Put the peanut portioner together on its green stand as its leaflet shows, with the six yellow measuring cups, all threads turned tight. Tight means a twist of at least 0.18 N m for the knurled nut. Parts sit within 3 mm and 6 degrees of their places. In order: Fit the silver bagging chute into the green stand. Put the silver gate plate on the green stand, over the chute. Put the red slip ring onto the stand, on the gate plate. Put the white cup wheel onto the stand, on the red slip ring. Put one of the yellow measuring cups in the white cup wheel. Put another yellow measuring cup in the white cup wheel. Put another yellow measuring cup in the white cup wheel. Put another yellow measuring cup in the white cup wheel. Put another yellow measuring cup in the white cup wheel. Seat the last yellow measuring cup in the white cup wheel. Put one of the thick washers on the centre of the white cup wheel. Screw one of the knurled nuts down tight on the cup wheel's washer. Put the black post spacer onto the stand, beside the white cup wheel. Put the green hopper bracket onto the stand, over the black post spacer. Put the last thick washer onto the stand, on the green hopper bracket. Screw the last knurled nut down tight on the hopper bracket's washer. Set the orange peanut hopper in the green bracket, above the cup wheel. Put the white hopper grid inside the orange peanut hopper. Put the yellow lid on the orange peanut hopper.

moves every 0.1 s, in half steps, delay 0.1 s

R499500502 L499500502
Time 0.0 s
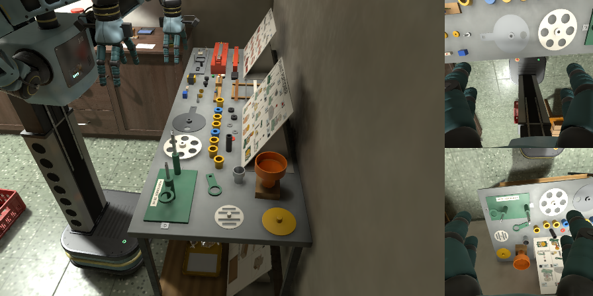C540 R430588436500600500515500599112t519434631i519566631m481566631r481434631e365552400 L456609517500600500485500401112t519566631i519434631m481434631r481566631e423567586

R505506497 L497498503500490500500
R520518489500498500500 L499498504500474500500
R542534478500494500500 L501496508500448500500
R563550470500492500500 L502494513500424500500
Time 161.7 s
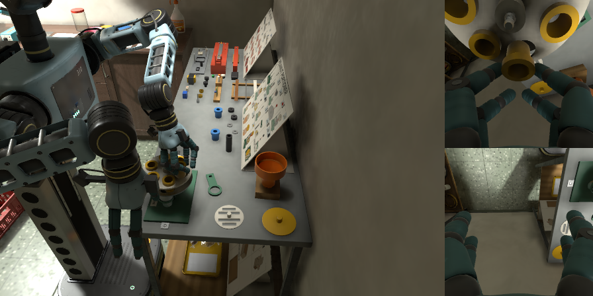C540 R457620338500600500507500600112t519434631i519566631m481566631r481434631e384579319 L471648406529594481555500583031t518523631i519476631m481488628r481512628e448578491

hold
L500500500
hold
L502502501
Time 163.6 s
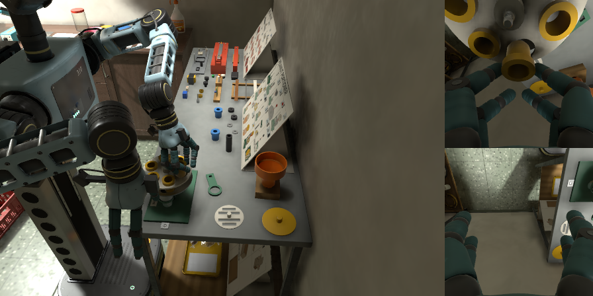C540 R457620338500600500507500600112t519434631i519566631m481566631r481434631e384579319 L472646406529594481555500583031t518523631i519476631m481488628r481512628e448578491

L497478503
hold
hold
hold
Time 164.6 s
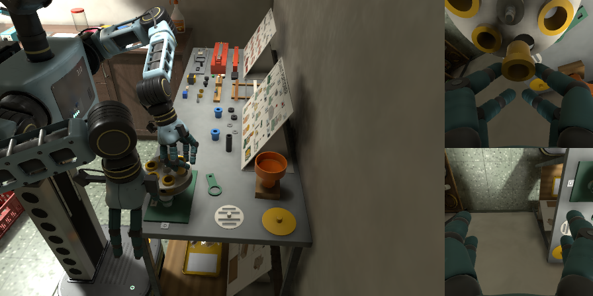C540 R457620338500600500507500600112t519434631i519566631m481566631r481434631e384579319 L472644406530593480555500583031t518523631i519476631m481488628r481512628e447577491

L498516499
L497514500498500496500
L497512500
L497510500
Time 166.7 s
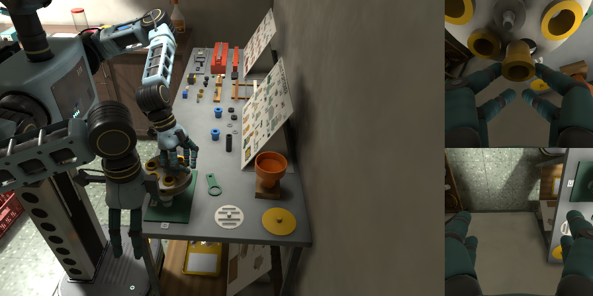C540 R457620338500600500507500600112t519434631i519566631m481566631r481434631e384579319 L472648405533592479556499583031t518523631i519476631m481488628r481512628e448578491

L500502500
L499504502
L499506502
L497508503
L499510502
L497514500t500492498i499514496
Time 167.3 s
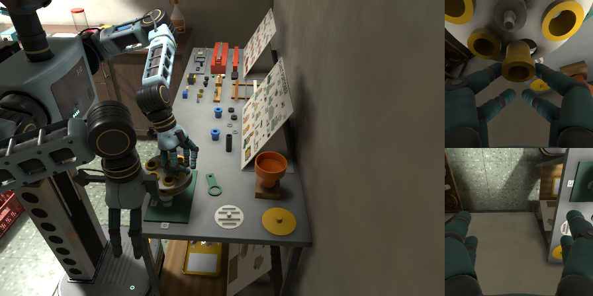C540 R457620338500600500507500600112t519434631i519566631m481566631r481434631e384579319 L472648405532592479556499583031t518523631i519476631m481488628r481512628e448578491

L497514497t500490497i499515495m500503499r500497499
L494514498t500490498i499515496
L494512498i499512496m500503499
L496512499t500495499i500506499m500504500r500496500
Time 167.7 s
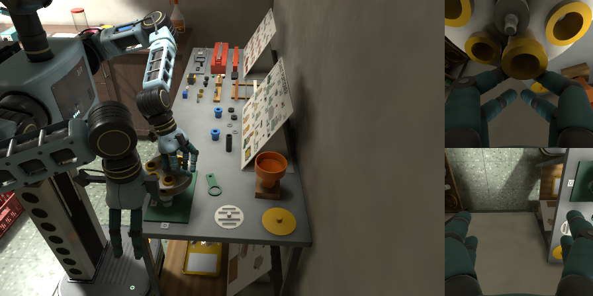C540 R457620338500600500507500600112t519434631i519566631m481566631r481434631e384579319 L472651404532592479556499583006t518512629i519490627m481490627r481510627e448579490

L496512499t500504502i500492504m500493504r500507504
L496510499t500501503i500496505m500497504r500504504
Lt500500502m500498503r500502503
Lt500497500i500502501m500502501r500498501
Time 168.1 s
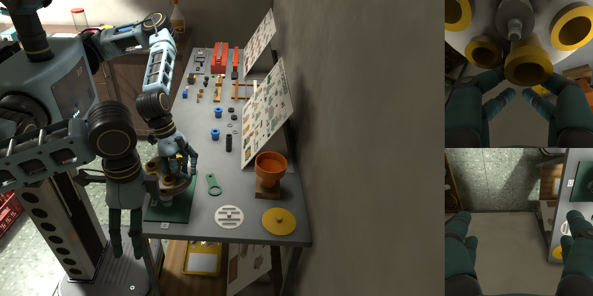C540 R457620338500600500507500600112t519434631i519566631m481566631r481434631e384579319 L471653404532592479556499583009t518513631i519488630m481488630r481513630e448580489

L497500503t501500500i500504501m500504501r500496501
L497498503t500501500i500504500m500504500r500496500
L499498504i500505500m500505500r500495500
Li500504500m500505500r500495500
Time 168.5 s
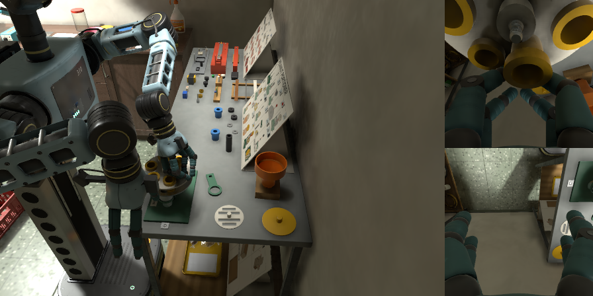C540 R457620338500600500507500600112t519434631i519566631m481566631r481434631e384579319 L471653404532592479556499583004t519512631i519492631m481492631r481509631e448580489

L500500506t500498499i500502499m500503499r500498499
L502500507t500494498i500507496m500507496r500493496
L501500508t500491497i500511495m500512494r500488494
Lt500492497i500510495m500512494r500488494
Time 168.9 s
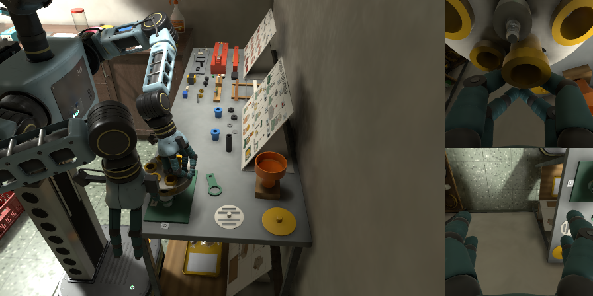C540 R457620338500600500507500600112t519434631i519566631m481566631r481434631e384579319 L472653404532592479556499583000t518510630i519496629m481494631r481507630e448580489

L499500507t500497499i500504498m500506497r500494497
Lt500502502i500498502m500500501r500501501
L498500506t500498502m500501501r500498501
L495500503i500499501
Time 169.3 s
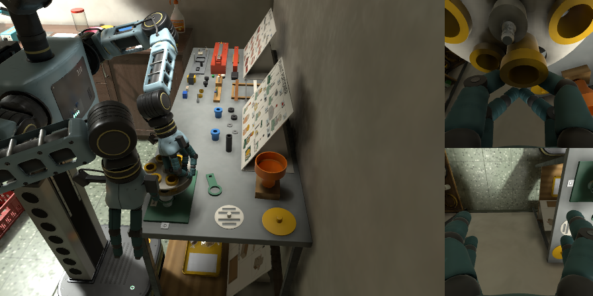C540 R457620338500600500507500600112t519434631i519566631m481566631r481434631e384579319 L472653405532592479556499583000t518510631i519496630m481494631r481507631e448580490

L496500502t500494500
L497500500t500495498i500506498m500508497r500493497
L500500500t500492496i500510496m500512495r500488495
Lt500492496i500512495m500513494r500487494
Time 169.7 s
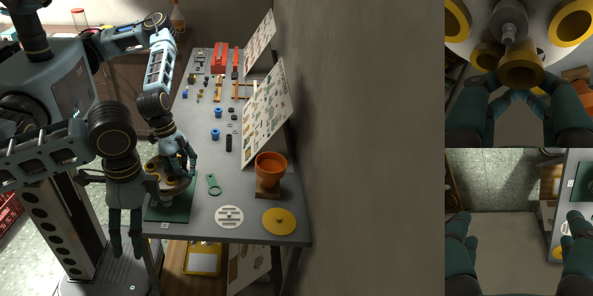C540 R457620338500600500507500600112t519434631i519566631m481566631r481434631e384579319 L471653405532592479556499583000t518507632i519495631m481494632r481506632e448580490

L502502501t500490495i500514493m500515492r500485492
L500504503r500485492
L499504502
L496504502
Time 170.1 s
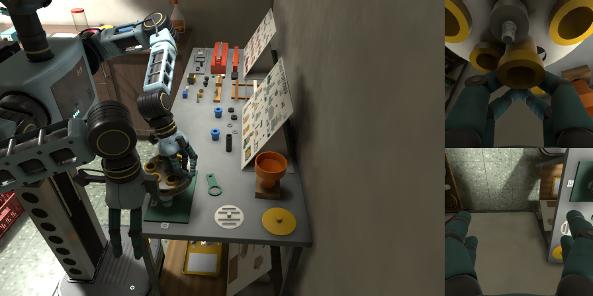C540 R457620338500600500507500600112t519434631i519566631m481566631r481434631e384579319 L472653405532592479556499583000t518507631i519496631m481495632r481506631e448580490

L494506498
L492506493
L499498502r500485493
L499502504
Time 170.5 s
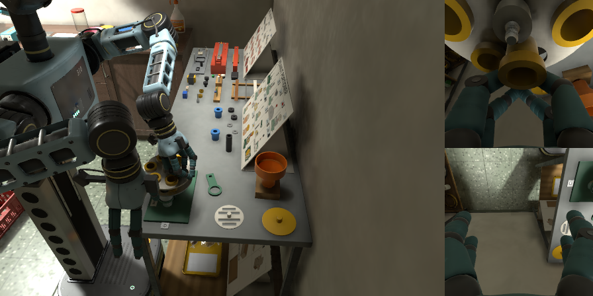C540 R457620338500600500507500600112t519434631i519566631m481566631r481434631e384579319 L471653404532592479556499583000t518507631i519497630m481495632r481506631e448580489

hold
L499502504
hold
hold
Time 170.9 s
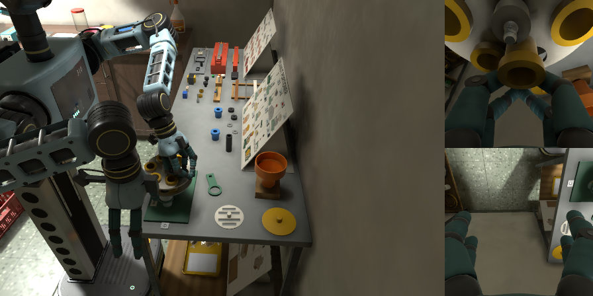C540 R457620338500600500507500600112t519434631i519566631m481566631r481434631e384579319 L472653405532592479556499583000t518507631i519496630m481495632r481506632e448580490

hold
L499504504
L498504506499498502500
L499506507
hold
L496506507
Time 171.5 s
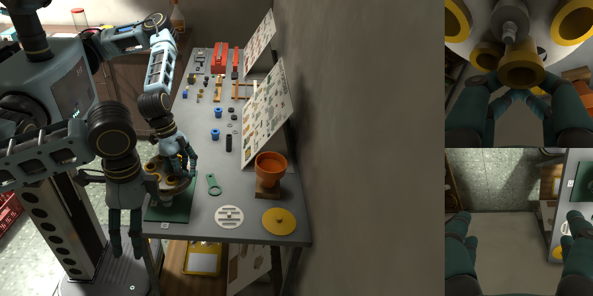C540 R457620338500600500507500600112t519434631i519566631m481566631r481434631e384579319 L472653405532592479555500583000t518507631i519496630m481495632r481506632e449580490

L493506505
L495506503
L494506500
L497506500
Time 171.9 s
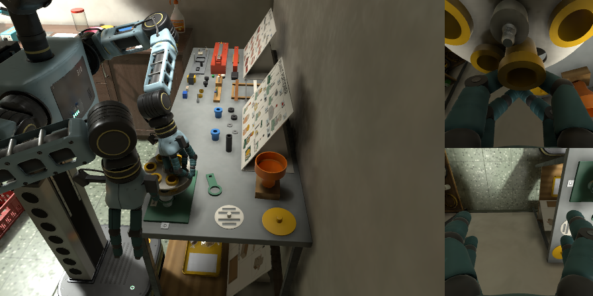C540 R457620338500600500507500600112t519434631i519566631m481566631r481434631e384579319 L472653405532592479555500584000t518507631i519497630m481495632r481506632e449580490

L500506500
hold
L502506501
hold
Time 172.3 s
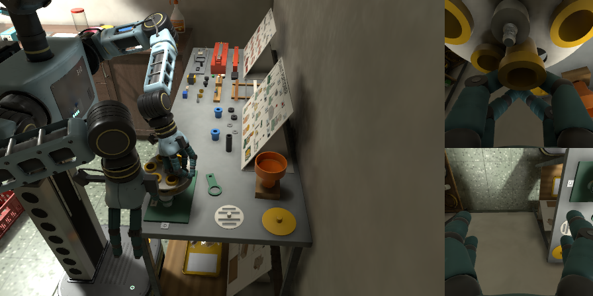C540 R457620338500600500507500600112t519434631i519566631m481566631r481434631e384579319 L471653405532593479555500584000t518507631i519497630m481495632r481506632e449581490

L500508503
L499508504
hold
L499500502500500500500
hold
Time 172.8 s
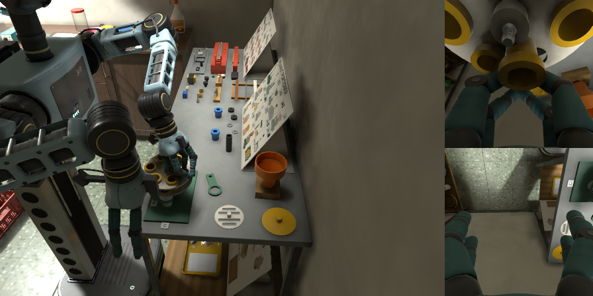C540 R457620338500600500507500600112t519434631i519566631m481566631r481434631e384579319 L472653405532593479555500584000t518507631i519497630m481495632r481506632e449581490

hold
hold
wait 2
L499492502
L499482502
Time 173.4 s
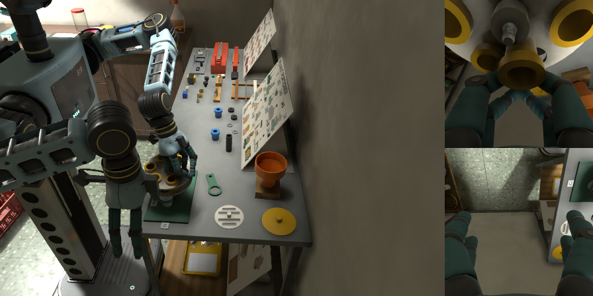C540 R457620338500600500507500600112t519434631i519566631m481566631r481434631e384579319 L472653405531593479555500584000t518507631i519496630m481495632r481506632e449581490

L499474502
L499470502t500491496i500511495m500513494r500487494
L497470503t500494498i500507497m500509496r500491496
L497470503t500495498i500506498m500507497r500492497
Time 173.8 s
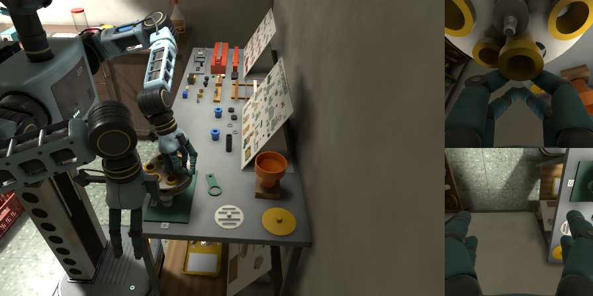C540 R457620338500600500507500600112t519434631i519566631m481566631r481434631e384579319 L472650405531593479555500584000t518507631i519496631m481495632r481506632e448579491

L497472503
L499472502
L499480502i500507497
Lt500494497i500508496m500509495r500490495
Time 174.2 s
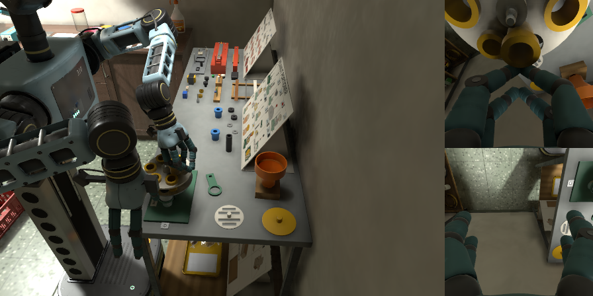C540 R457620338500600500507500600112t519434631i519566631m481566631r481434631e384579319 L472646405531593479555500584000t518507631i519495631m481494632r481506632e448578491

Lt500493497i500510496m500511495r500489495
Lt500492497i500511495m500512494r500488494
Lt500491496i500512494m500513493r500487493
Li500513494m500515493r500486493
Lt500493497i500510495m500511495r500489495
L497502500t500497498i500505497m500506497r500494497
L500508497r500495497
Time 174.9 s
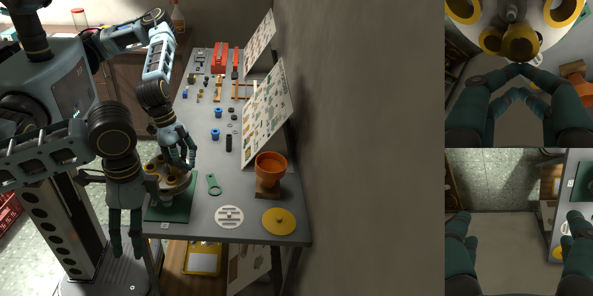C540 R457620338500600500507500600112t519434631i519566631m481566631r481434631e384579319 L472645405531593479555500584000t518507631i519496631m481494632r481506632e448577491

L500512494i500504498m500506497
L500512494
L500512494i500504498m500505497
L500512497t500497499
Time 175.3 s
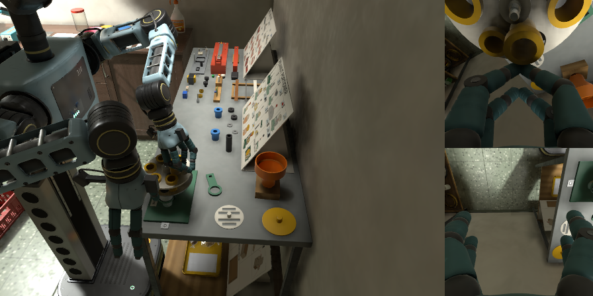C540 R457620338500600500507500600112t519434631i519566631m481566631r481434631e384579319 L472646404531593479555500584000t518507631i519495631m481494631r481506631e448578490

L498512499r500495498
L497510500
L499508502i500504498m500505498
L499510502
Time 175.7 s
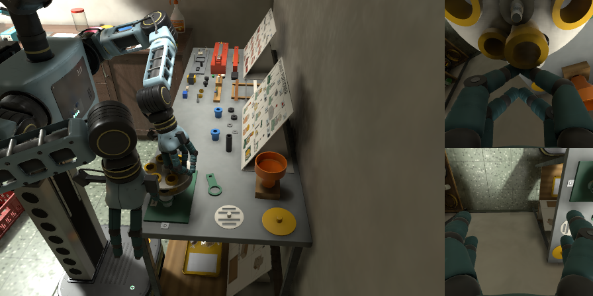C540 R457620338500600500507500600112t519434631i519566631m481566631r481434631e384579319 L472648403531593479555500584000t518508631i519495631m481494631r481506631e448579489

L499510502
L497512503t500498499
L497514503r500496498
L496514502m500504498
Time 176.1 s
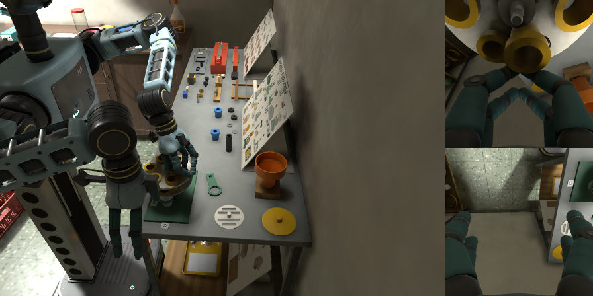C540 R457620338500600500507500600112t519434631i519566631m481566631r481434631e384579319 L472650403531593479555500584000t518508631i519495631m481494631r481506631e448580489

L497514500
L496514499
L496514499i500503499
L496512499r500496498
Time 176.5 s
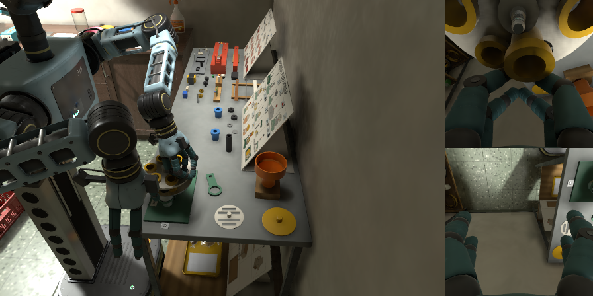C540 R457620338500600500507500600112t519434631i519566631m481566631r481434631e384579319 L472653403531593479555500584000t518508631i519495631m481493631r481506631e448581488

L496512499
L497498503t500497498i500506497m500507497r500494497
Lt500493496i500511494m500513494r500489494
Lt500492496i500512494m500513493r500487493
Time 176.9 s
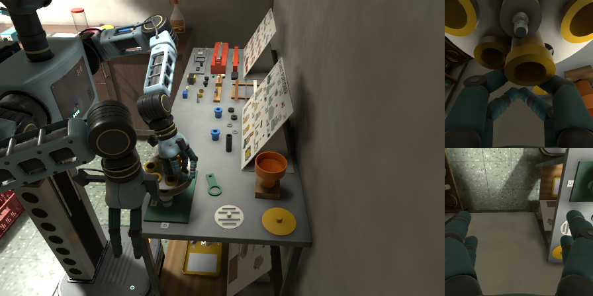C540 R457620338500600500507500600112t519434631i519566631m481566631r481434631e384579319 L472653403531593479555500584000t518508630i519496630m481494631r481506631e448582488

Lt500491497m500513494r500487494
Lm500513494r500487494
hold
Li500512495m500514494r500486494
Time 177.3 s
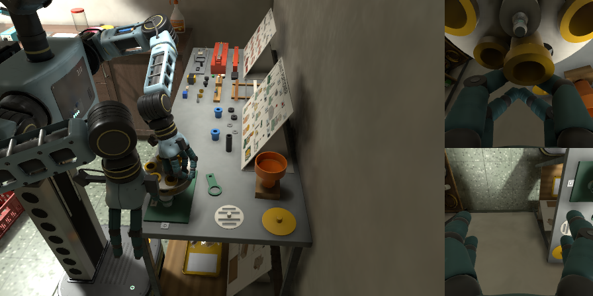C540 R457620338500600500507500600112t519434631i519566631m481566631r481434631e384580319 L472653403531593479555500584000t518507630i519496630m481494631r481506630e448581488

Lt500496499i500505498m500507498r500493498
L499500504
L500500506499502502500t500493497i500511495m500512495r500488495
Lt501491496i500514494m500515493r500485493
L500500506
